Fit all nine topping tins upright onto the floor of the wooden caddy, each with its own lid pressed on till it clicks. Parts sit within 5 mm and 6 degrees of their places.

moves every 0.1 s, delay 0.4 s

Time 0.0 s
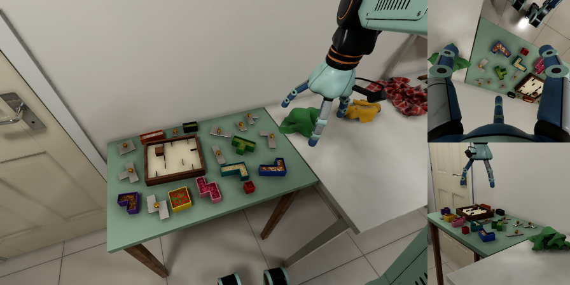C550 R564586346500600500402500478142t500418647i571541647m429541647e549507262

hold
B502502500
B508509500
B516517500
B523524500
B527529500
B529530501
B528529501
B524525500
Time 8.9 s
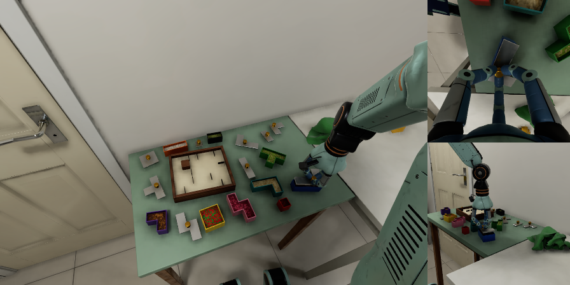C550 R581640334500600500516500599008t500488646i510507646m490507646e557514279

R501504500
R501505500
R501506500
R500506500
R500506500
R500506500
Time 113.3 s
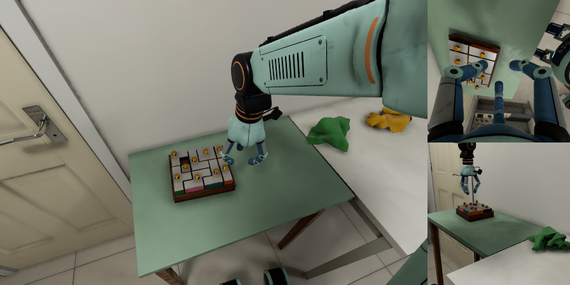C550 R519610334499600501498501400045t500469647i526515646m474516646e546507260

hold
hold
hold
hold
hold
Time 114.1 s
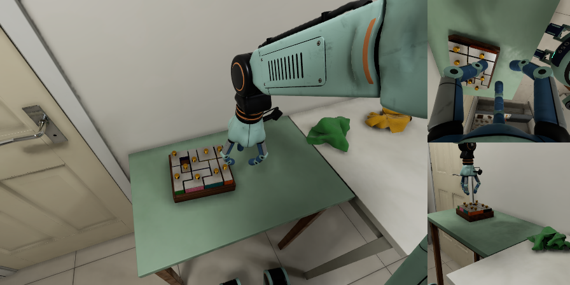C550 R519610334500600501497501400045t500469647i526515646m474516646e546507261

done
